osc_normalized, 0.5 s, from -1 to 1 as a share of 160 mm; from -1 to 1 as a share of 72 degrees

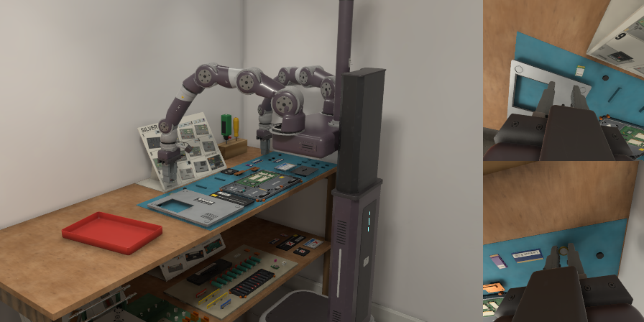R 542 -365 32, -1 0 -100, -1 -100 0, 19. L 521 351 91, 1 1 -100, 15 -99 0, 34. Base. Camera -928 1764 785, 58 -76 -30, -80 -61 0

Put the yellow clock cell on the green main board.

[-0.308, 0.590, 0.179, 0.000, 0.000, 0.000, 0.63, -0.001, 0.002, 0.000, 0.000, 0.000, 0.000, 0.28, 0.000, 0.000, 0.000]
